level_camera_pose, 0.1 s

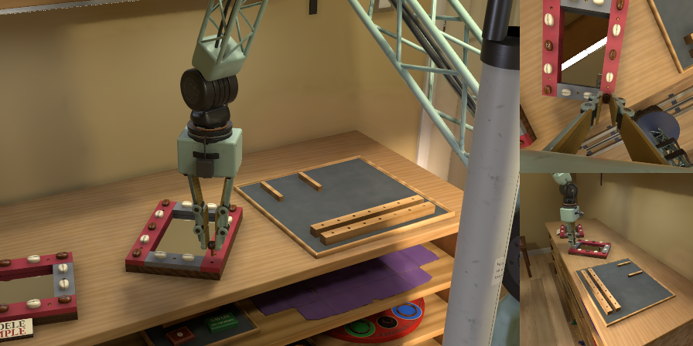R -95 811 1376, 0 100 0, 99 0 -15, 17. Camera 1681, 0 43 90, 100 -1 0
R476703594500600500599500485017

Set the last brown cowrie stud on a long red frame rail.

R476703593500600500599500485012
